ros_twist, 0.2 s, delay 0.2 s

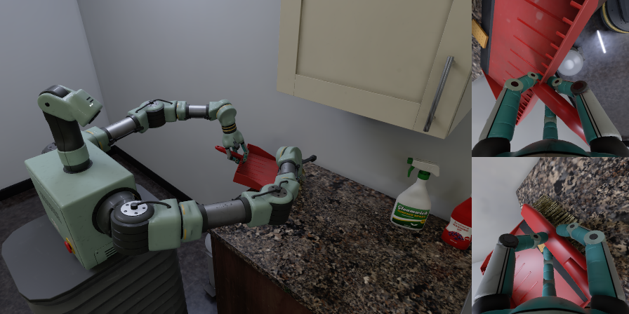R 770 -160 55, 61 30 -73, -65 -34 -68, 25, tips 0 -13 141, 24 6 145, -23 8 146. L 654 46 82, 13 -19 -97, -99 2 -13, 1, tips 0 3 145, 12 -8 146, -7 -4 146. Camera -151 -753 810, 60 60 -53, 70 -71 -2

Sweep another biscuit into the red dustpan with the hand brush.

right_twist: {linear: {x: -0.082, y: 0.145, z: 0.055}, angular: {x: 0.00, y: 0.00, z: 0.00}}
right_gripper: {position: 0.009}
right_thumb: {thumb_x: 0.000, thumb_y: 0.000, thumb_z: 0.000}
right_index: {index_x: 0.000, index_y: 0.000, index_z: 0.000}
right_middle: {middle_x: 0.000, middle_y: 0.000, middle_z: 0.000}
left_twist: {linear: {x: 0.000, y: 0.000, z: 0.000}, angular: {x: 0.00, y: 0.00, z: 0.00}}
left_gripper: {position: 0.041}
left_thumb: {thumb_x: 0.000, thumb_y: 0.000, thumb_z: 0.000}
left_index: {index_x: 0.000, index_y: 0.000, index_z: 0.000}
left_middle: {middle_x: 0.000, middle_y: 0.000, middle_z: 0.000}
